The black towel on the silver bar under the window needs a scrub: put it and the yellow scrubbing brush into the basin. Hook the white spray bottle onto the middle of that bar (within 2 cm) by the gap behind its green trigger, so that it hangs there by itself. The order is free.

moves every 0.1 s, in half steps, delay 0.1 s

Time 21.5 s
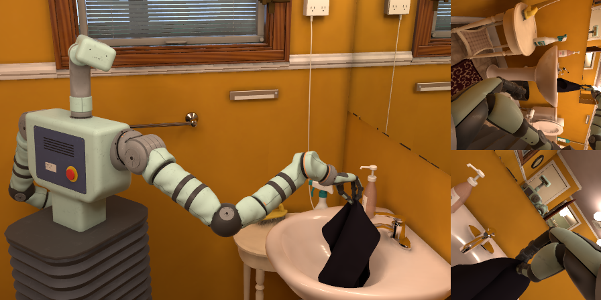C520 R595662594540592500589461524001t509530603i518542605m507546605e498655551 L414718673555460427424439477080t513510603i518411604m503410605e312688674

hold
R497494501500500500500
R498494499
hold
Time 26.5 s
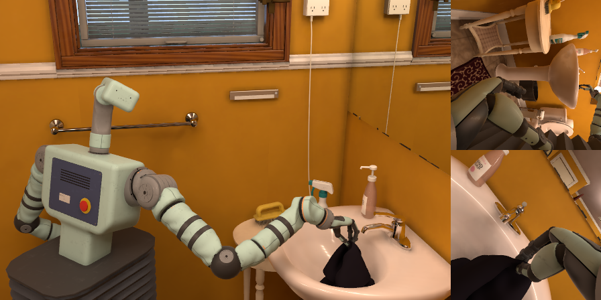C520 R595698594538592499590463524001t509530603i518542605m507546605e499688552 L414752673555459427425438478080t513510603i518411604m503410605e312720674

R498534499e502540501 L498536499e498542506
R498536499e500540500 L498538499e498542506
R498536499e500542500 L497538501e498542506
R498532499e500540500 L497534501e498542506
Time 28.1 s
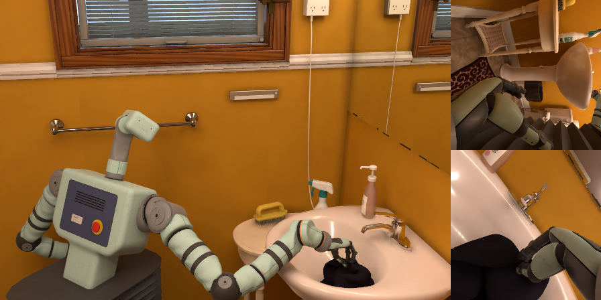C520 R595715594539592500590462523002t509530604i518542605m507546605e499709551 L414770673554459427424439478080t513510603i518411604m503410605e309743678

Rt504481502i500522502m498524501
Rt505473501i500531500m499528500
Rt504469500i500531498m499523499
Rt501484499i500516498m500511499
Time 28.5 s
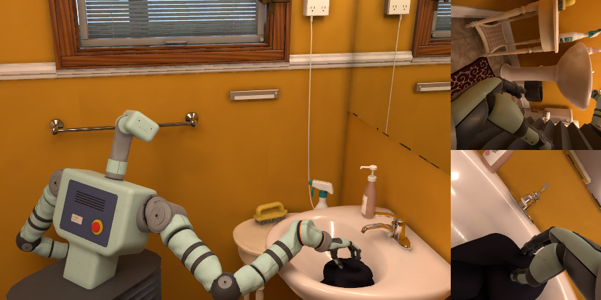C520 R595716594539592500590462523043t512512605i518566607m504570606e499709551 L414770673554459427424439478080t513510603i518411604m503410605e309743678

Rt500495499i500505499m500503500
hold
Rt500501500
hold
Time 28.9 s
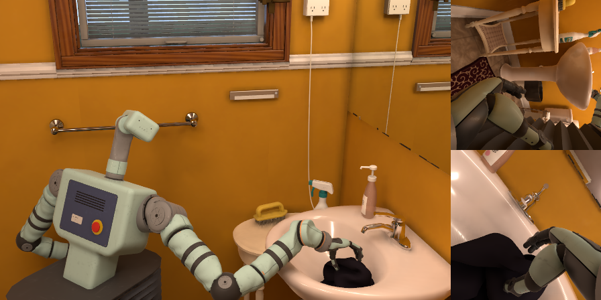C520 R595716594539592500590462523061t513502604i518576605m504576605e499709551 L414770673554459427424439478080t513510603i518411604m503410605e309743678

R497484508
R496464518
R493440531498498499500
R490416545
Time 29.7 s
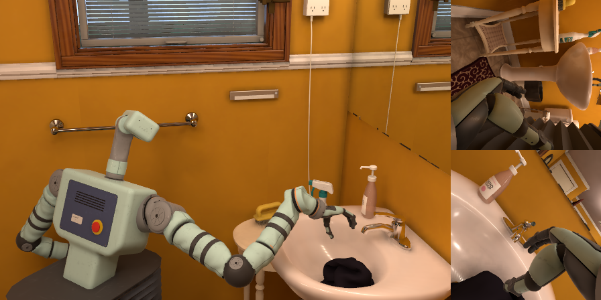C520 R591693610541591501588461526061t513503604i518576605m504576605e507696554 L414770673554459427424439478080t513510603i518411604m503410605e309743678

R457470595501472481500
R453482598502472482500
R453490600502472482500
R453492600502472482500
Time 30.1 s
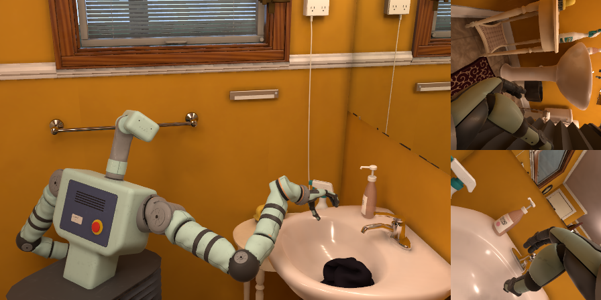C520 R582687631551585510576450542061t513503604i518576605m504576605e511694557 L414770673555459427424439478080t513510603i518411604m503410605e309743678

R453492600502472482500
R453490600502472482500
R453490600502472482500
R455492601502472482500
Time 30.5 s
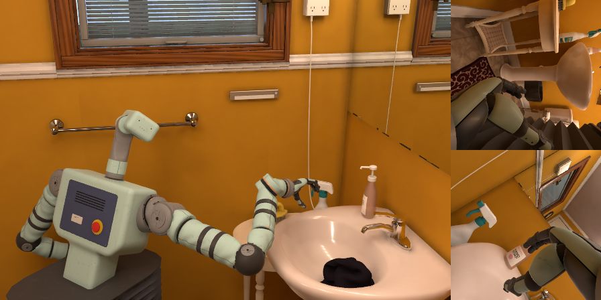C520 R572685653559578522558440554061t513503604i518576605m504576605e515692562 L414770673555459427424439478080t513510603i518411604m503410605e309743678

R455492601504472482500
R453492600504472482500e528460540
R453496598502470482500e527456544
R455504599502470482500e529470553 Le499502502
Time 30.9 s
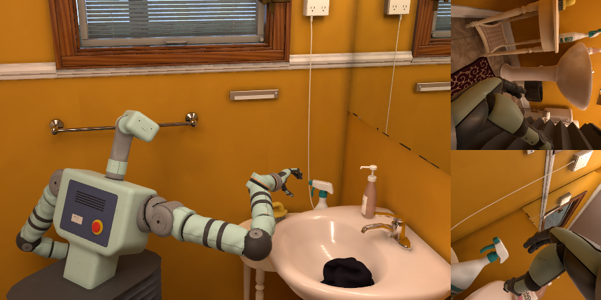C520 R562684676563569536538432563061t513503604i518576605m504576605e521685571 L414770673555459427424439478080t513510603i518411604m503410605e309743678

R460510596502472482500e529502560
R465516589502472484500e526538563
R469520578494472487500 L498498499
R475520568483476494500
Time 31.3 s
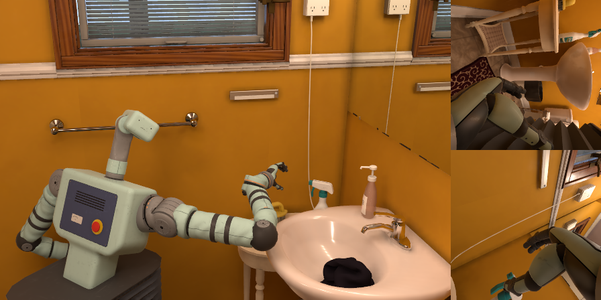C520 R554687694563561548519428567061t513503604i518576605m504576605e526685583 L414770674554459427424439478080t513510603i518411604m503410605e309743678

R477522564475478497500
R478526565472478500500
R480532565470476500500
R480538567468476499500
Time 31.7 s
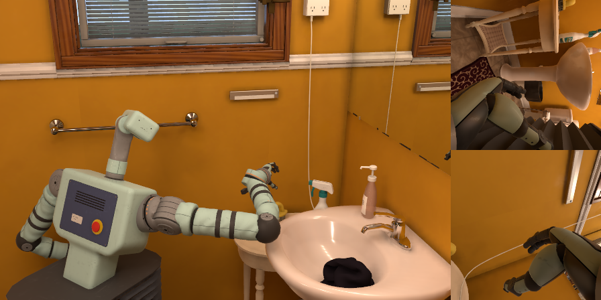C520 R549693708558567547504440580061t513503604i518576605m504576605e529686596 L414770674555459427424439478080t513510603i518411604m503410605e309743678

R480540565468476499500
R481544563468476501500
R481546563468478501500
R483548564468478499500
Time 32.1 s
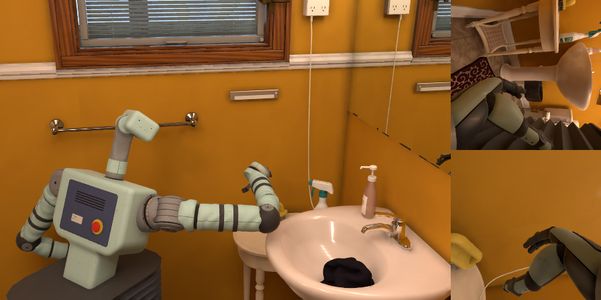C520 R544704724551578537487464592061t513503604i518576605m504576605e531685611 L414770674555459427424439478080t513510603i518411604m503410605e309743678

R483548564468476499500
R481548563468476499500
R486544557471480498500
R490538545477484498500
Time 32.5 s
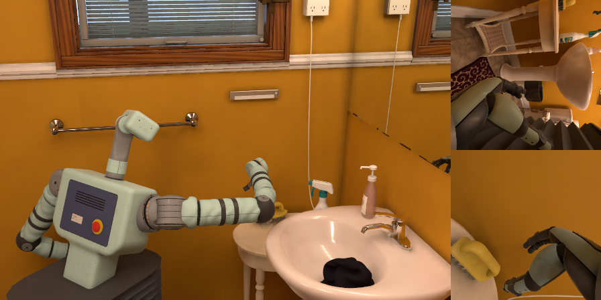C520 R541716737547585525471487595061t513503604i518576605m504576605e529686629 L414770674555459427424439478080t513510603i518411604m503410605e309743678

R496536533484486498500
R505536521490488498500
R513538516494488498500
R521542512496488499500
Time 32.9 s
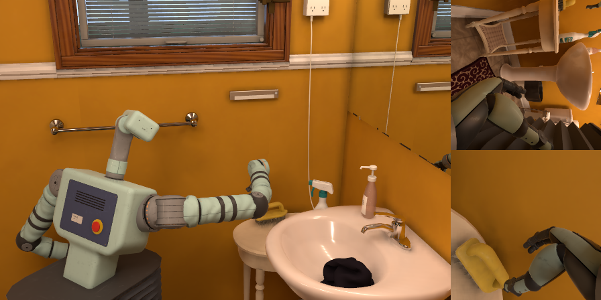C520 R541725744545587520461499592061t513503604i518576605m504576605e524688641 L414770674554459427424439478080t513510603i518411604m503410605e309742678

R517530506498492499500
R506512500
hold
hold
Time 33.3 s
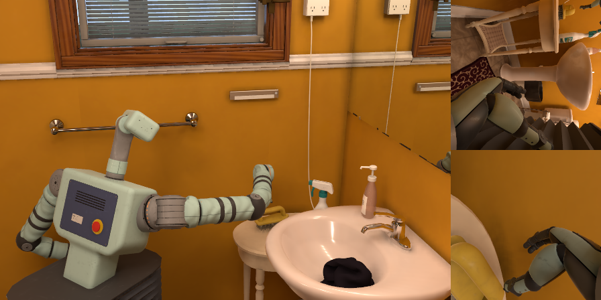C520 R544730746544587521457500590061t513503604i518576605m504576605e522692645 L414770674555459427424439478080t513510603i518411604m503410605e309743678

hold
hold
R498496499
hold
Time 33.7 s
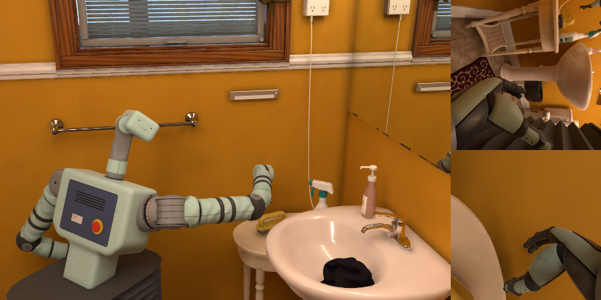C520 R544730746545587521457500590061t513503604i518576605m504576605e522692645 L414770674554459427424439478080t513510603i518411604m503410605e309743678

hold
R498496495
R501496479497500503500
R504496459492500510500
R506494438488502515500
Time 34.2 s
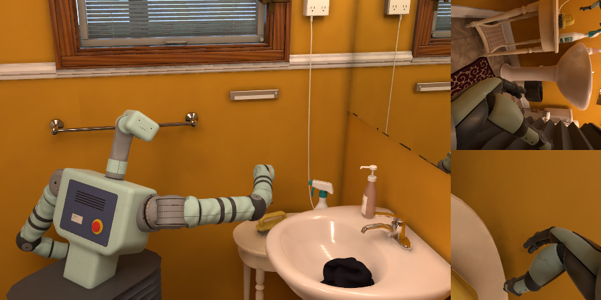C520 R544730743543588519457501590061t513503604i518576605m504576605e523691643 L414770674554459427424439478080t513510603i518411604m503410605e309743678

R508494426486502516500
R508496433486500514500
R507496447489500513500
R502496471
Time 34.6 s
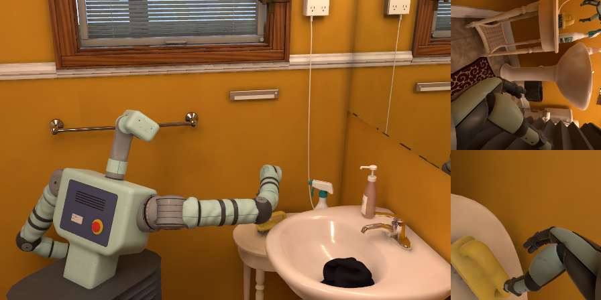C520 R546730729534593511457505590061t513503604i518576605m504576605e527689634 L414770674555459427424439478080t513510603i518411604m503410605e309742678

hold
R499496497
hold
R499500497t500504500i500497500m500497500
R503512497t500506500i500494500m500495500
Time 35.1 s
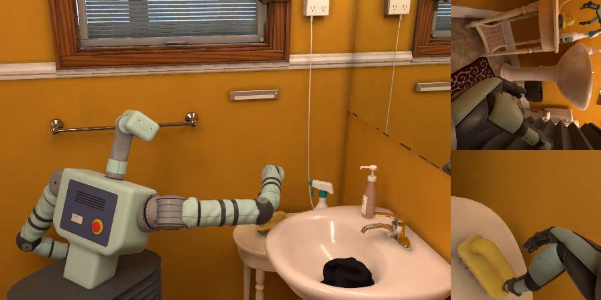C520 R546730726532594509457506590061t513503604i518576605m504576605e528689632 L414770674554459427424439478080t513510603i518411604m503410605e309743678

R508526495500498500500t500506500m500495500
R511532498t500505500i500494500m500495500
R511534500t500505500i500495500m500495500
R509532499t500505500i500495500m500495500
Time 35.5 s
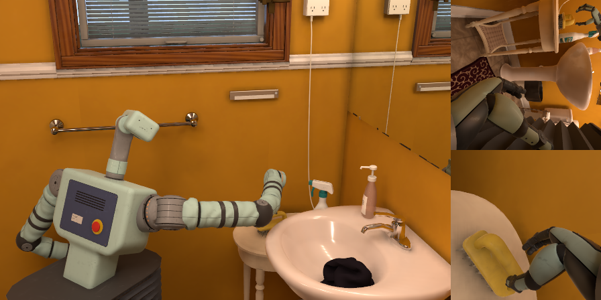C520 R548736726531595509456506590049t513509604i517570605m504570605e527692632 L414770674555459427424439478080t513510603i518411604m503410605e309743678

R509526499i500495500m500495500
R504514501t500504500i500495500m500495500
Rt500504500i500495500m500495500
Rt500504500i500495500m500495500
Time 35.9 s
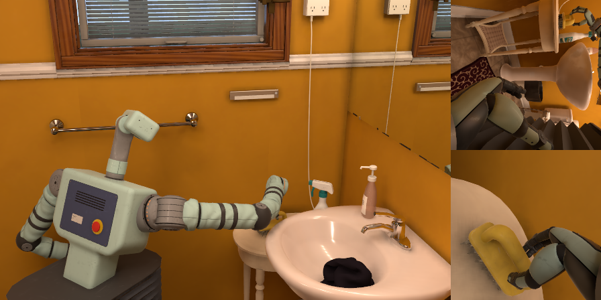C520 R550742726531595509456506590038t513513604i517564605m504564605e526695634 L414770674555459427424439478080t513510603i518411604m503410605e309743678

Rt500504500i500496500m500495500
Rt500504500i500496500m500495500
Rt499504500i500495500m500495500
Rt499504500m500495500
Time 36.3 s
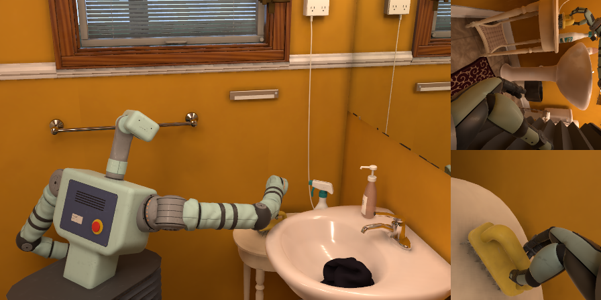C520 R550742727532594509456506590027t513518604i517558605m504558605e526695634 L414770674554459427424439478080t513510603i518411604m503410605e309742678

Rt500504500i500495500m500499500
Rt500499500i500495500
Rt500503500i500499500m500497499
Rt501510498i500496498m500495498
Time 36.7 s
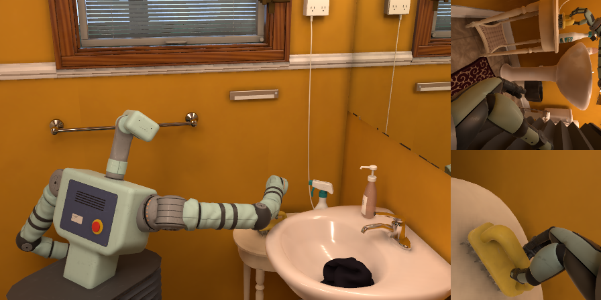C520 R550742727532594509456506590023t513519605i517553606m504556606e526695634 L414770674554459427424439478080t513510603i518411604m503410605e309743678

Rt501517496i500493497m500494498
Rt501518495i500491497m500494498
Ri500491497m500493498
hold
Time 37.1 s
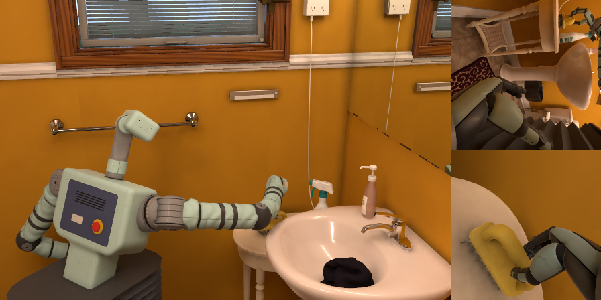C520 R550742727532594509456506590020t513522604i518553605m503555606e526695634 L414770674555459427424439478080t513510603i518411604m503410605e309743678

Rm500492497
R497492497t500511497i499494498m500494498
R497474497
R497452497
R494436493t500512497i500495499e507466498
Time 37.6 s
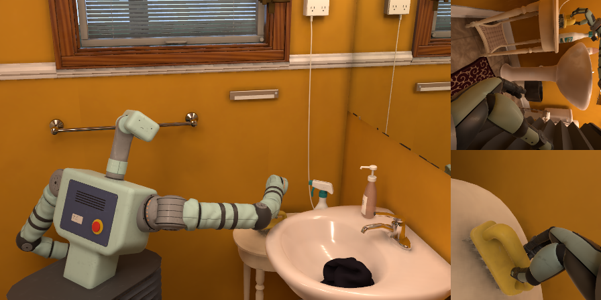C520 R550740726532594509456506590020t513521604i518552605m503555605e526694633 L414770674555459427424439478080t513510603i518411604m503410605e309743678

R493428489t500513497i500494499
R492426482500512500500t500515496i500493498m501493498
R488426474498524499500t500516495i500492497
R485424467497530501500t500517495i500491497
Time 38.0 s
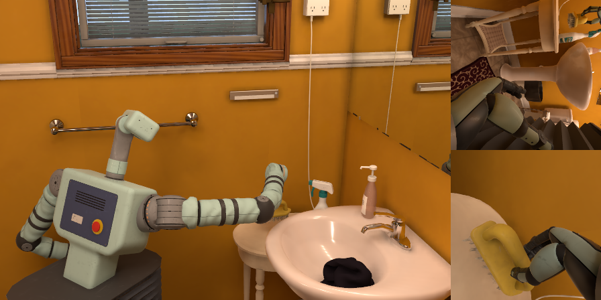C520 R550728725532594509458506590020t513521604i518552605m503555605e528686630 L414770674554459427424439478080t513510603i518411604m503410605e309743678

R483422460499536502500
R482420457500538500500m500492497
R484420458498538499500
R486422457497538501500
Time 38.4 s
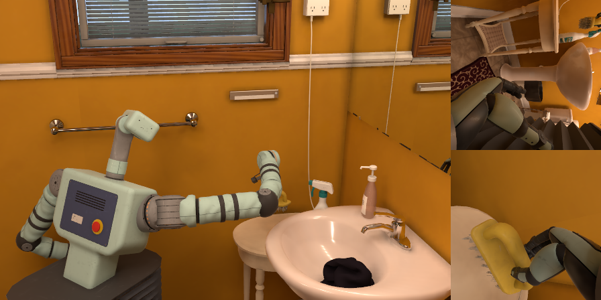C520 R546710716533594499485507599019t513522604i518551605m504555606e530675621 L414770674554459427424439478080t513510603i518411604m503410605e309743678

R487426455499538502500
R492432452499538502500
R497438450497538501500
R502448449498536499500
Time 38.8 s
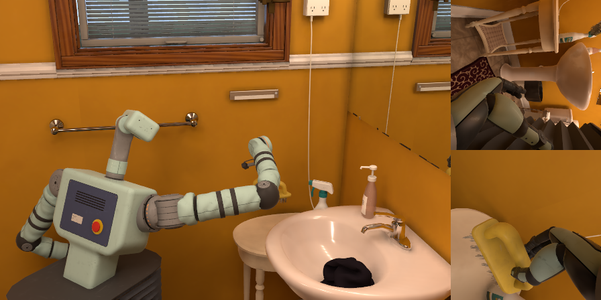C520 R545694705531594489514507599018t513522604i518551605m504555606e530666615 L414770674554459427424439478080t513510603i518411604m503410605e309743678

R508454450498534499500t501514496i499493498m500492497
R516458440497532501500t502507498i499494498
R522462429497532501500
R535468417498534499500t502507498i499494498
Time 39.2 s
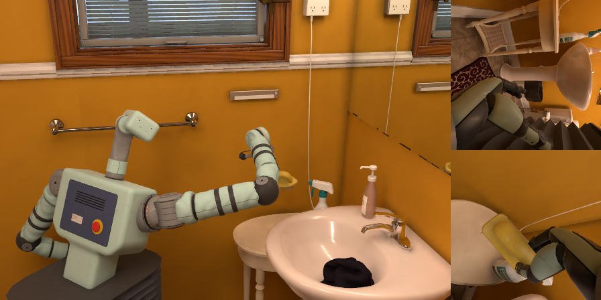C520 R547685693527594481539508592003t512531602i518547603m504548603e529660609 L414770674554459427424439478080t513510603i518411604m503410605e309743678

R545476408500536500500t502508498m500497500
R552486404500536500500
R556494406498534499500t501509497i500494498
R558496406498534499500t501510497i500493498m500497499
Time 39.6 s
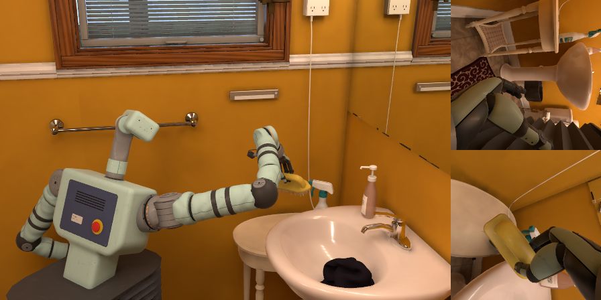C520 R557680674521594475562508578003t513531603i517546603m503546604e526657596 L414770674554459427424439478080t513510603i518411604m503410605e309743678

R558496406498534499500
R556496406498534499500
R555498407501532498500
R554506411501534498500
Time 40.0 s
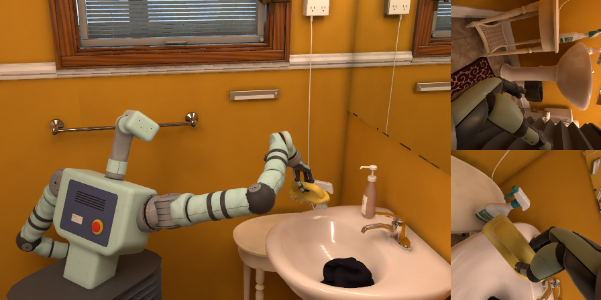C520 R571680654513594469580508560002t512531603i517546604m503545604e523656585 L414770674555459427424439478080t513510603i518411604m503410605e309743678

R552516417498534499500
R544532433498530499500
R535550451499524497500
R528572464499522497500
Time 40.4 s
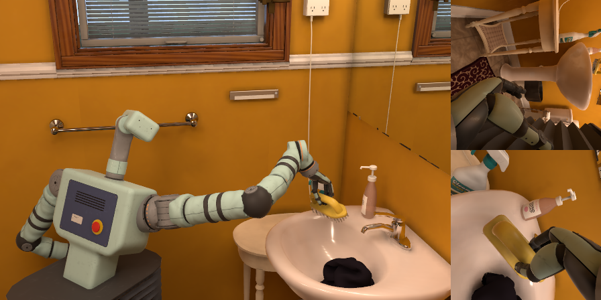C520 R582684638506594467591508541002t512531603i517546604m503545604e520656580 L414770673555459427424439478080t513510603i518411604m503410605e309743678

R523588472501520498500
R516586478501518496500
R510572484501514496500
R503554491501508498500
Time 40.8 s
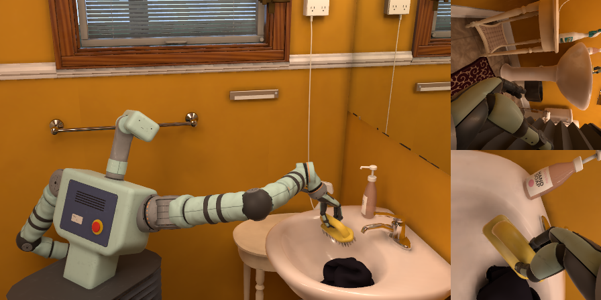C520 R589704630501594466597507524002t512531603i517546604m503545604e520657579 L414770674555459427424439478080t513510603i518411604m503410605e309743678

R500540494
R500532494
R498528495
R497516497
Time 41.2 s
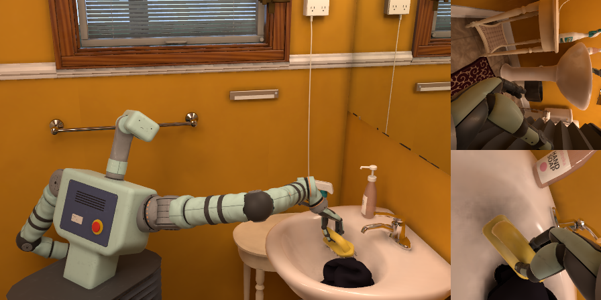C520 R590715628501594467598506520002t512531603i517546604m503545604e521658579 L414770674555459427424439478080t513510603i518411604m503410605e309743678

hold
Rt502511497i500492498
hold
hold
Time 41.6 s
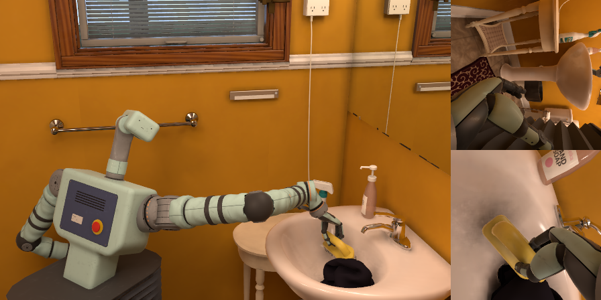C520 R590718628501594467598506520002t512531603i517546604m503545604e521659579 L414770674555459427424439478080t513510603i518411604m503410605e309743678

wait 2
R497494501
hold
Rt502512496i499491496m500498500
R496494499
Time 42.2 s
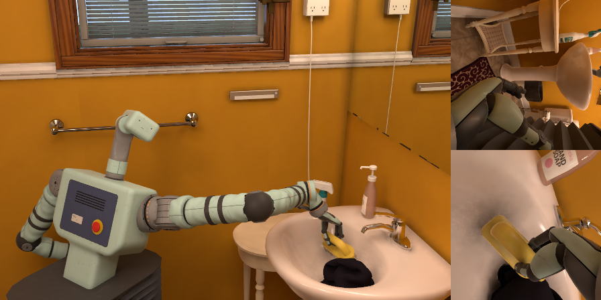C520 R590717628501594467598506520002t512531603i518546605m503545604e521659580 L414770674555459427424439478080t513510603i518411604m503410605e309743678

hold
hold
hold
R498502499499502515500
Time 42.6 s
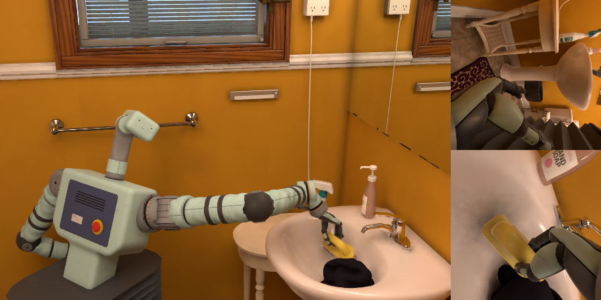C520 R590717628501594467598506520002t512531603i517545604m503545604e521659579 L414770674555459427424439478080t513510603i518411604m503410605e309743678

R496510499500504530500
R496514500502504535500
R496514500501504537500
R494514498501506537500e521516546
